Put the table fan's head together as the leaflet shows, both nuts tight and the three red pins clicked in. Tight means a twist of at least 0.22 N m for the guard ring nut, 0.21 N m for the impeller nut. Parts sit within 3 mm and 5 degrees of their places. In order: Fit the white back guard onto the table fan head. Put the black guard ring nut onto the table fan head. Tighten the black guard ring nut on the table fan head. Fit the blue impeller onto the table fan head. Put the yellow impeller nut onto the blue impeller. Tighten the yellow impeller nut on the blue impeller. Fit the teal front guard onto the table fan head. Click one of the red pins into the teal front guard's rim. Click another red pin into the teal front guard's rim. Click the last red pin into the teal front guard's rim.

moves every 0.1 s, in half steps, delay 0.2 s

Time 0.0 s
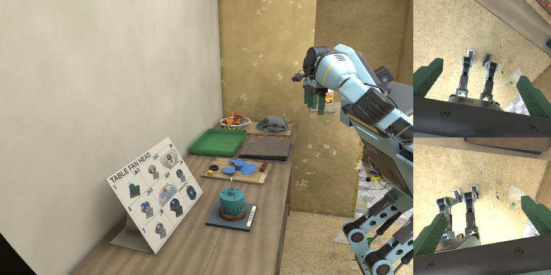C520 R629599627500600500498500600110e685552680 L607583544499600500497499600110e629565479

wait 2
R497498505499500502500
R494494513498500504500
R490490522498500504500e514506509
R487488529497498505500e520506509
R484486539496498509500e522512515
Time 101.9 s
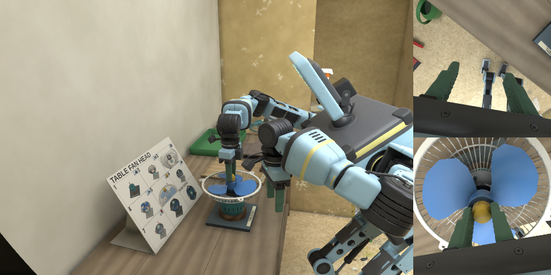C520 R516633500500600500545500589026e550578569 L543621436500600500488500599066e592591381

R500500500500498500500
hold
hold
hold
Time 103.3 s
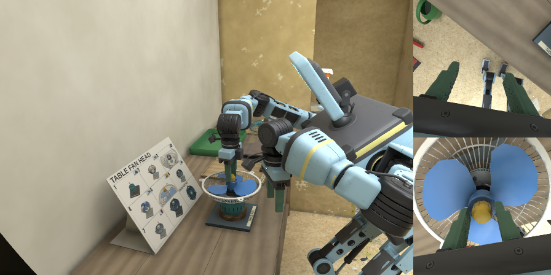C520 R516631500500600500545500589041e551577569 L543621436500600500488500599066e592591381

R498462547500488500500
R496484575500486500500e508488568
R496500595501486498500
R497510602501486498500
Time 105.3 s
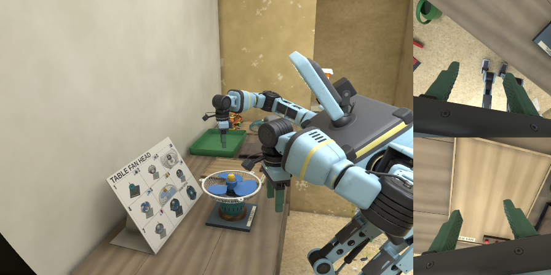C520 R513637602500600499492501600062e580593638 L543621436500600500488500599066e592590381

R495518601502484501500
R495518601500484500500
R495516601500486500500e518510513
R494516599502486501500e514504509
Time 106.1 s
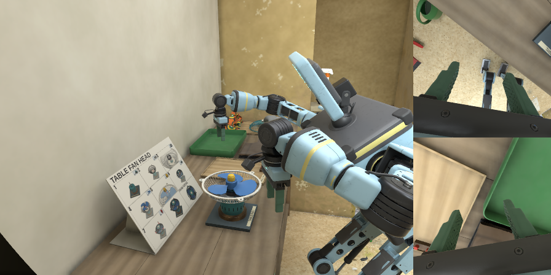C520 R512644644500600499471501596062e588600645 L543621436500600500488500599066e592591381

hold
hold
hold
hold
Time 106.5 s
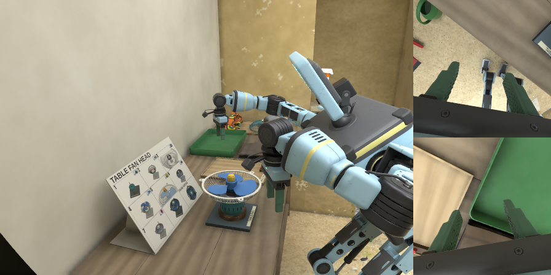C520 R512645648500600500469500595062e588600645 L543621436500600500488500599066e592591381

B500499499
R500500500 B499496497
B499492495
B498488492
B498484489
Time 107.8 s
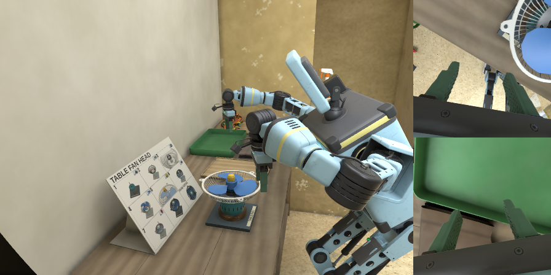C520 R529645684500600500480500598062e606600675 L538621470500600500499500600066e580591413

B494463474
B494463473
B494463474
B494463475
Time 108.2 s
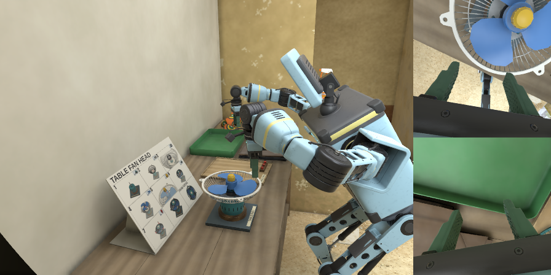C520 R544645709500600500487500599062e620600695 L536621495500600500507500600066e573591436

B494464475
B494466475
B495468477
B496470479
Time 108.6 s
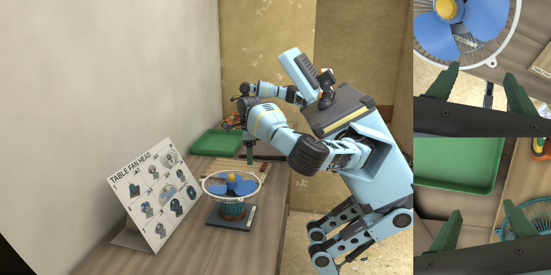C520 R561645734500600500495500600062e636600713 L536621521500600500515500599066e569591458

B496472481
B496475483
B497479486
B497483488
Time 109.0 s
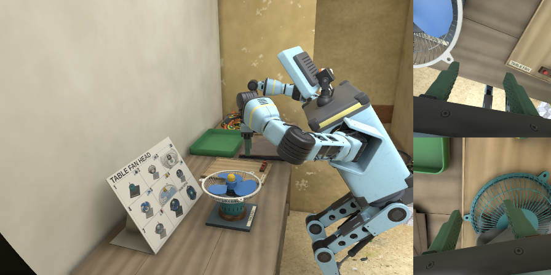C520 R576645752500600500502500600062e649600726 L537621541500600500521500598066e566591476

B498487490
B499490493
B499494496
hold
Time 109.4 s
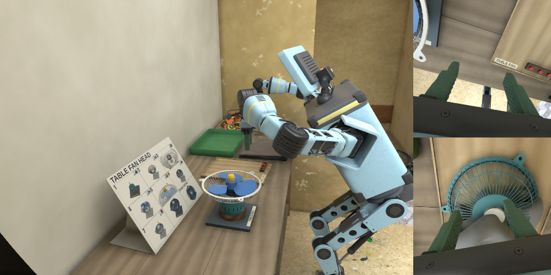C520 R585645762500600500505500600062e656600732 L539621552500600500524500597066e566591485

hold
hold
hold
hold
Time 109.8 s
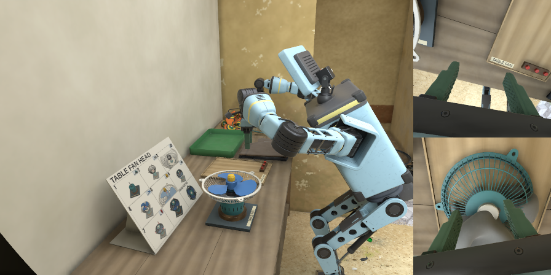C520 R586645763500600500506500600062e656600733 L539621554500600500525500597066e566591485

hold
hold
R504524502
R505550504
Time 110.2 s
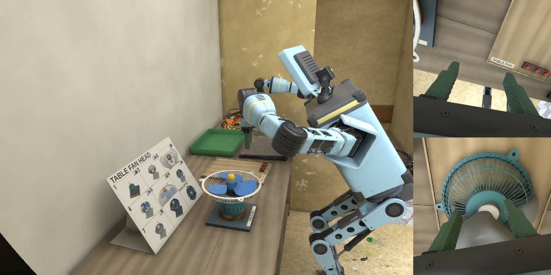C520 R586645763500600500506500600062e656600733 L539621554500600500525500597066e566591485

R506562505
R505558504
R504546502
R499532502
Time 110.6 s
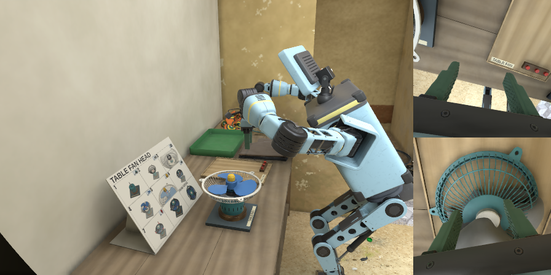C520 R587655763500600500506500600062e658604733 L539621554500600500525500597066e566591485

R492516503
R484508506
R476508509
R472508509
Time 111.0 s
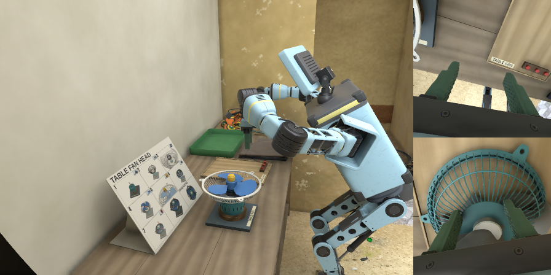C520 R587660764500600500506500600062e656605733 L540621554500600500525500597066e566591485

R471508511
R471508511
R474508508
R480506506e477494494
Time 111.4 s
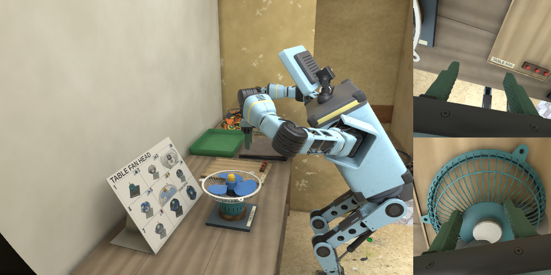C520 R581660766500600500506500600062e649604732 L539621554500600500525500597066e566591485

R489500506e486492496
R494496504e497492496
R499494502e500496500
hold
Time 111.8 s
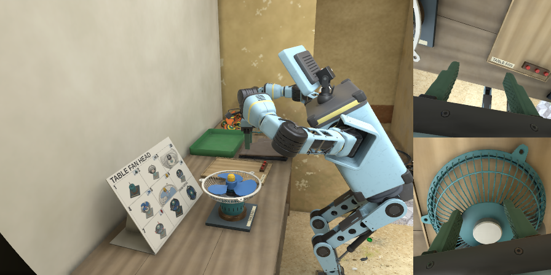C520 R578660767500600500505500600062e646603731 L539621554500600500525500597066e566591485

hold
hold
R516500499500498500500
R535500496500494500500
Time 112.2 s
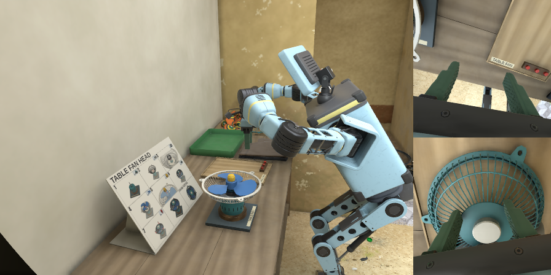C520 R578659767500600500505500600062e646603731 L539621554500600500525500597066e566591485

R543500498499492502500
R538502498499494502500
R522502499
hold
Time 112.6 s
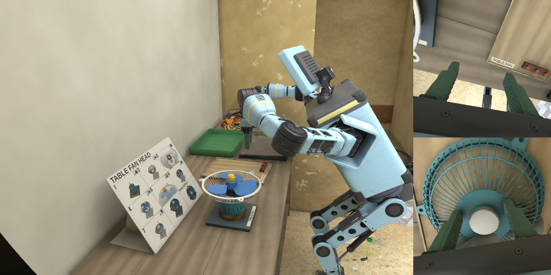C520 R585659767499600500501500600062e656604733 L539621554500600500525500597066e566591485

hold
R500500500499498497460
R500500500501498498460
R500500500500500500460
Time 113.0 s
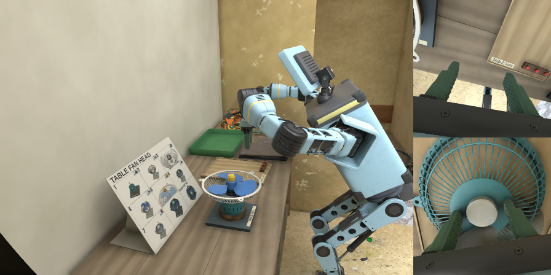C520 R586659766500600500501500600062e656605733 L539621554500600500525500597066e566591485

R500500500500502500460
R500502500500500500490
R500500500500500500490
R500500500500500500490
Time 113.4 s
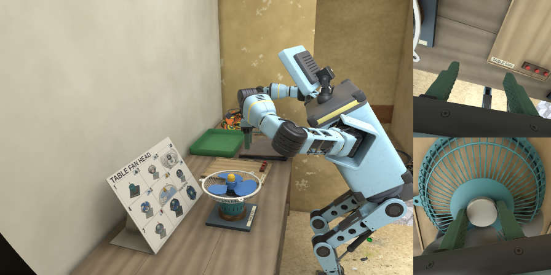C520 R586659766500600500501500600043e656605733 L539621554500600500525500597066e566591485

hold
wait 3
R481478502
R462454502
R449440487
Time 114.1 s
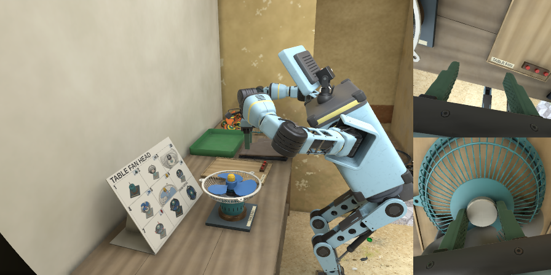C520 R585658767500600500500500600043e654604733 L539621554500600500525500597066e566591485

R445438470
R451444444e467472487
R459452422e483472490
R466460407e490480493
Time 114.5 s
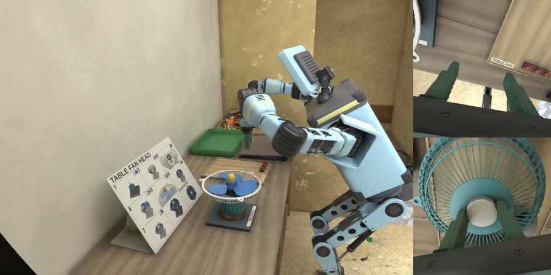C520 R574645760500600500500500600043e644598730 L539621554500600500525500597066e566591485

R470468402e490482493
R476472400498498499500e488482492
R481472399498496499500e488486492
R488470397500490500500e488484492
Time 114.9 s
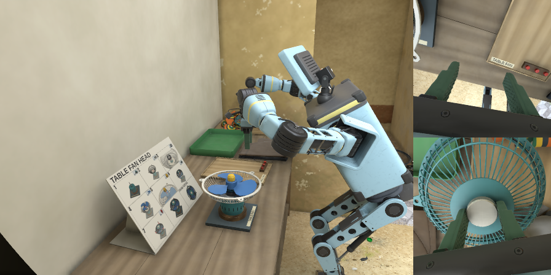C520 R566638739500600500500500600043e642594728 L539621554500600500525500597066e566591485

R493468397500482500500e489480490
R496468399500480500500e485478489
R496468399498480499500e480480486
R496468399498480499500e477476483
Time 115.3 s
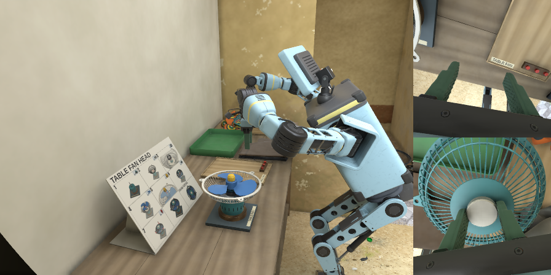C520 R564631717500600501489499599043e639590727 L539621554500600500525500597066e566591485

R496468399500480500500
R497468397500480500500
R497468397498480499500
R496468399498482499500e462470467
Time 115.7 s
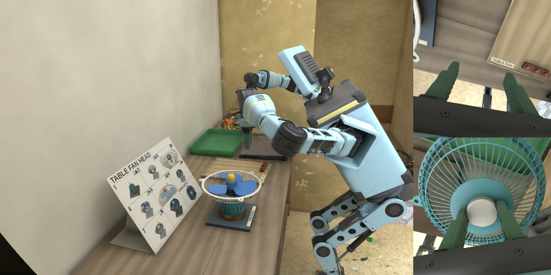C520 R562624694500600500474500597043e632585722 L539621554500600500525500597066e566591485

R496468399500482500500e460466462
R496468399500480500500e459466456
R496470399500480500500e458470454
R495470403500482500500e459470450
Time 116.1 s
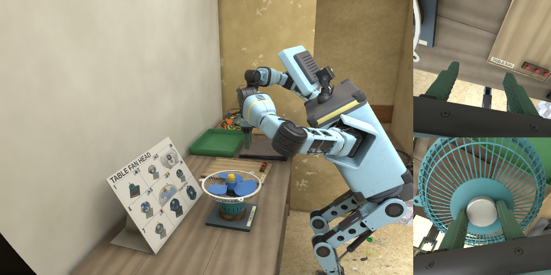C520 R561617672500600500460500592043e623578714 L539621554500600500525500597066e566591485

R496470410500482500500e462472449
R497476426498486499500e469480457
R498484446500490500500e478486468
R499492473500494500500e490494484
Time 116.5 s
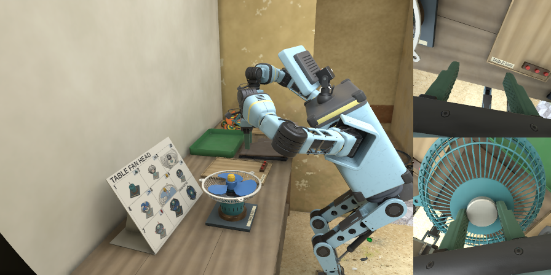C520 R560611652500600500448500586043e615572703 L539621554500600500525500597066e566591485

Re498496495
R500498500
R500498500
hold
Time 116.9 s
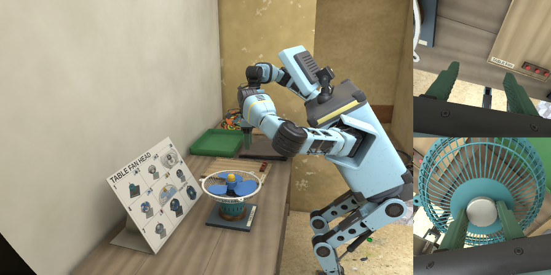C520 R560610649500600500446500584043e614571701 L539621554500600500525500597066e566591485

B500501500
B500503500
B500505499
B500507499
B500509498
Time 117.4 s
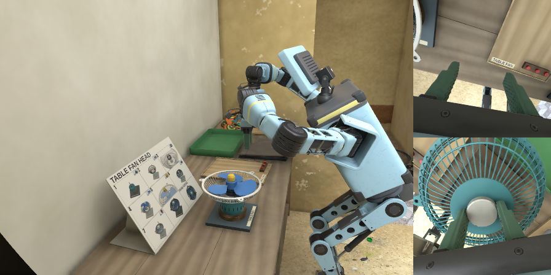C520 R559610648500600500446500584043e613571700 L539621553500600500525500597066e565591484

B500511498
B500513498
B500514498
B500516497
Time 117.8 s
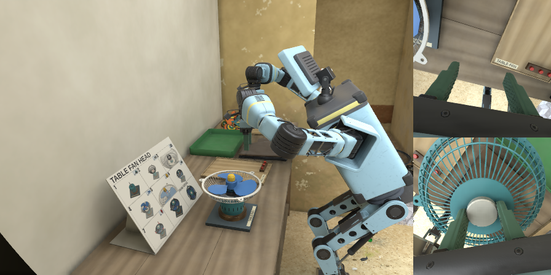C520 R559610644500600500447500585043e613571696 L538621549500600500525500597066e563591480

B500518497
B500520497
B499522496
B499524496
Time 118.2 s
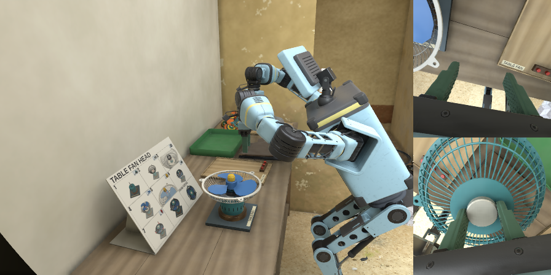C520 R557610637500600500448500585043e612571689 L535621543500600500526500597066e561591474

B500525496
B500526496
B500528495
B500530495
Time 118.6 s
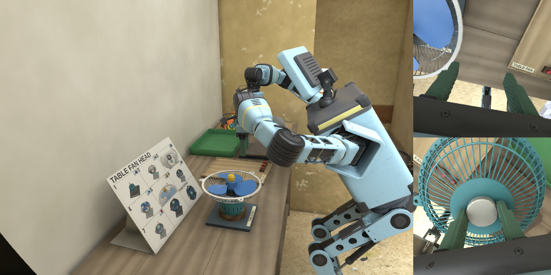C520 R555610628500600500449500586043e610571679 L532621534500600500527500596066e557591465

B500531495
B500532495
B500533494
B500534494
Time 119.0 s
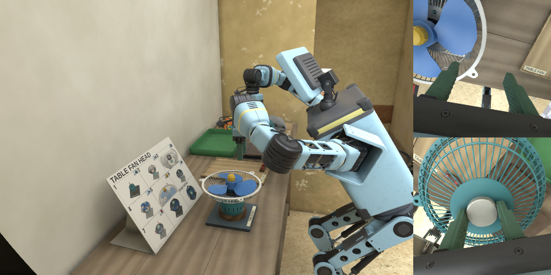C520 R552610616500600500450500587043e608571666 L528621523500600500529500596066e551591453

B500535494
B499536494
B499537494
B500538494
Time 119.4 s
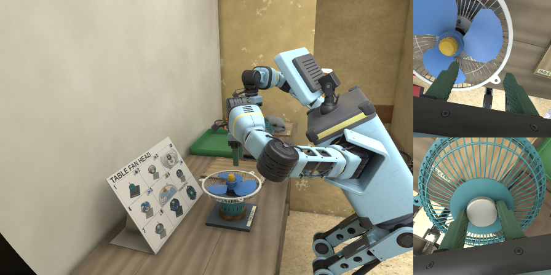C520 R549610604500600500452500588043e606571653 L523621510500600500531500595066e545591440

B500539494
B500539493
B500539493
B500540493
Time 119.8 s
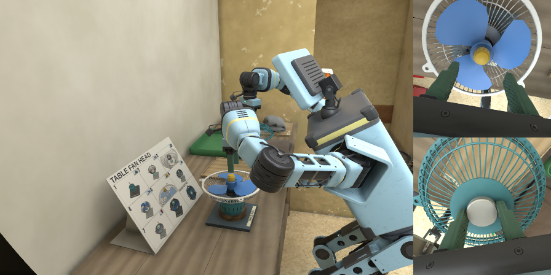C520 R545610589500600500453500588043e603571637 L517621497500600500532500595066e538591426

B500540494
B500540494
B500540493
B500540493
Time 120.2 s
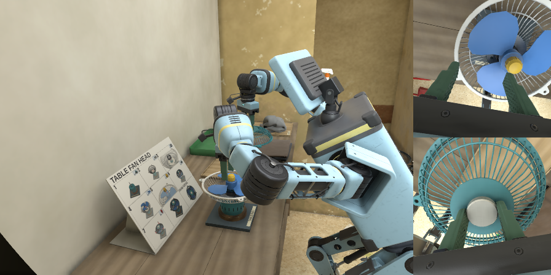C520 R541610575500600500455500589043e600571622 L511621483500600500534500594066e530591412

B499540493
B499540494
B500540494
B500539493
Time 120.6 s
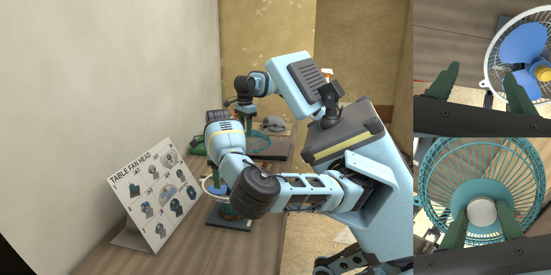C520 R536610560500600500457500590043e596571606 L504621469500600500536500593066e522591398

B500538493
B500538494
B500537494
B500536494
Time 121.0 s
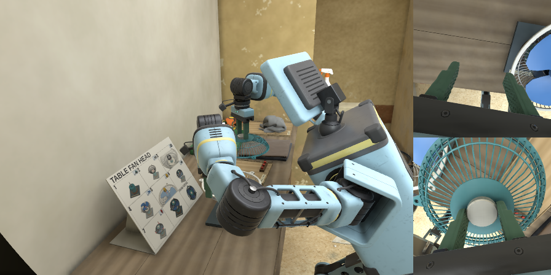C520 R531610546500600500459500591043e592571591 L498621456500600500538500592066e514591384

B500535494
B500534494
B499533494
B499532495
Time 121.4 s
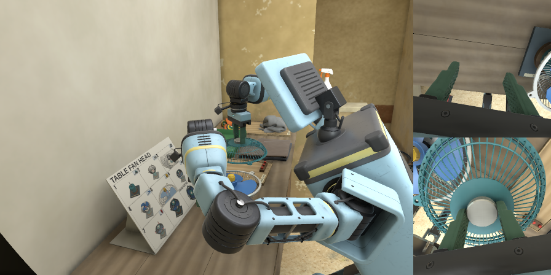C520 R527610534500600500460500592043e588571577 L491621444500600500540500592066e506591372

B500531495
B500530495
B500528495
B500526496
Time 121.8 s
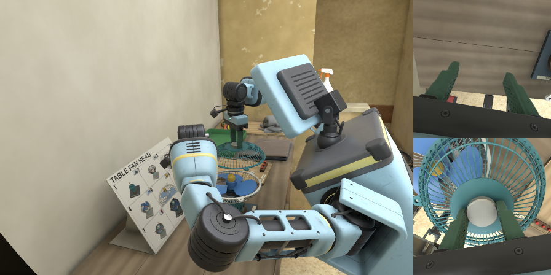C520 R522610523500600500462500592043e585571565 L486621433500600500541500591066e500591361

B500525496
B500523496
B500522496
B500520497
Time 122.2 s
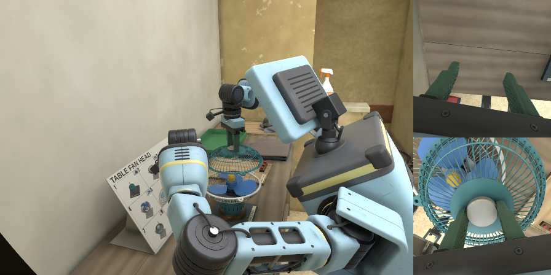C520 R519610514500600500463500593043e582571555 L481621425500600500543500591066e494591353

B500518497
B499516498
B499515498
B500513498
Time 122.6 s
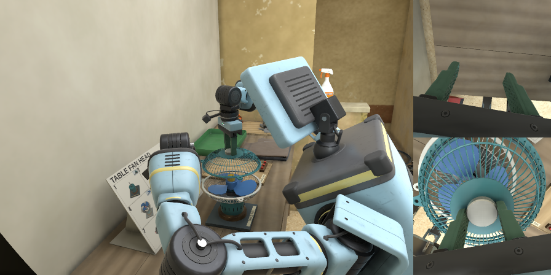C520 R516610507501600500464500593043e579571548 L477621418500600500543500590066e490591346

B500511498
B500508498
B500506499
B500505499
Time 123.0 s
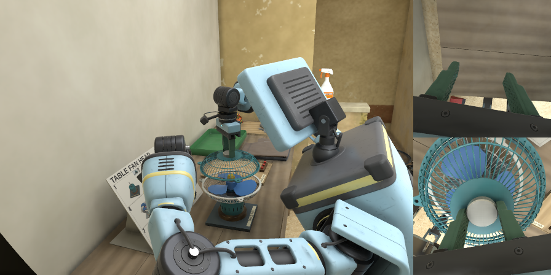C520 R514610503501600500465500594043e578571544 L475621415500600500544500590066e487591343

hold
hold
hold
R507510494500498500500
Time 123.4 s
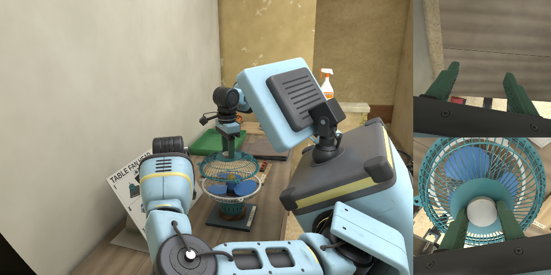C520 R514610502501600500465500594043e578571543 L475621414500600500544500590066e486591342

R511522485499494502500
R508536488
R503544495
R500542500
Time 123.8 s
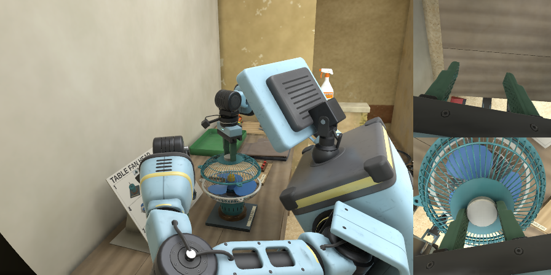C520 R516615500499600500462500593043e578573544 L475621414500600500544500590066e486591342

R500532500
R500518500
hold
hold
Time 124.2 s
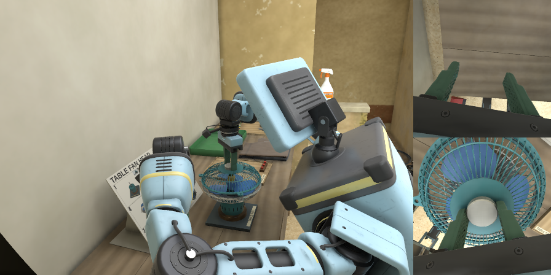C520 R516622500500600500462500593043e577576546 L475621414500600500544500590066e486591342

hold
R500500500
R501504498
R501508498
R500510500
R500508500e501496498
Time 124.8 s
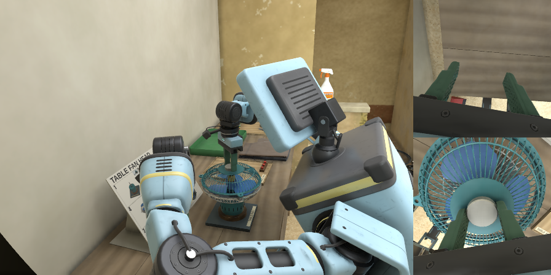C520 R516623500500600500462500593043e577577546 L475621414500600500544500590066e486591342

R500508500
R500508500
R500510500
R500506500
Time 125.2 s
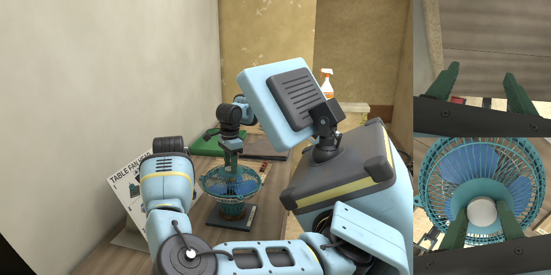C520 R516625500500600500462500593043e577577546 L475621414500600500544500590066e486591342

hold
R500500500
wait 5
R500500500501500498514
R500500500501500498511
hold
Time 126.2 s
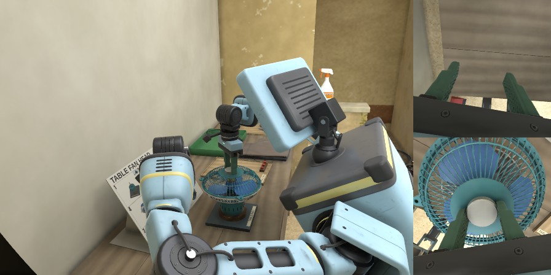C520 R516626500500600500462500593044e577577546 L475621414500600500544500590066e486591342

hold
hold
hold
R503474504
R508450512
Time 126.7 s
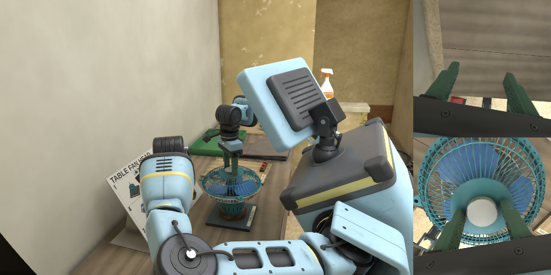C520 R516626500500600500462500593054e577577546 L475621414500600500544500590066e486591342

R516454532
R526472554
R535492576e557512538
R543508588e568518543
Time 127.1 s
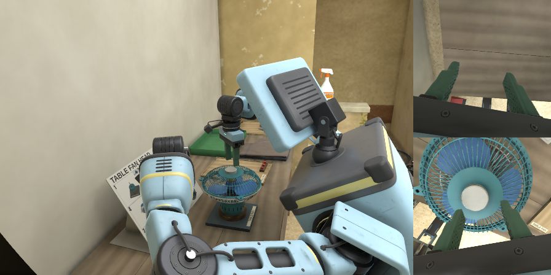C520 R519617507500600500462500593054e583576549 L475621414500600500544500590066e486591342

R544518591e570530544
R543526588e568534538
R543534588e565540535
R541536587502498501500e565540530
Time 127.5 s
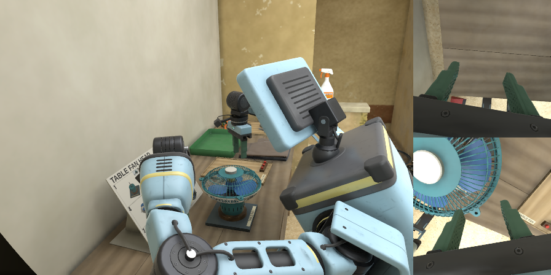C520 R529620526500600500462501593054e598581558 L475621414500600500544500590066e486591342

R542538586e563540525
R542540586500500500500e561538520
R539540587e559534514
R539540587
